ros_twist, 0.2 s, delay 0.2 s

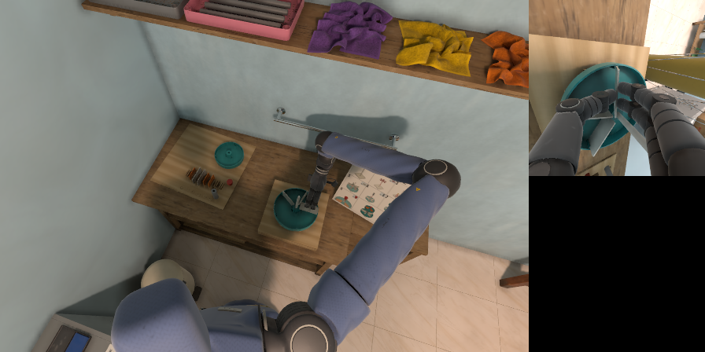R 592 -425 148, -47 24 -85, -77 36 53, 0, tips 0 -11 176, 15 10 177, -15 10 178. Base. Camera 109 -148 1371, 48 -5 -88, -11 -99 0

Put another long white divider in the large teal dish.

twist: {linear: {x: -0.024, y: 0.012, z: 0.008}, angular: {x: -0.23, y: -0.52, z: 0.00}}
gripper: {position: 0.000}
thumb: {thumb_x: 0.000, thumb_y: 0.000, thumb_z: 0.000}
index: {index_x: 0.000, index_y: 0.000, index_z: 0.000}
middle: {middle_x: 0.000, middle_y: 0.000, middle_z: 0.000}
cmd_vel: {linear: {x: 0.000, y: 0.000}, angular: {z: 0.00}}
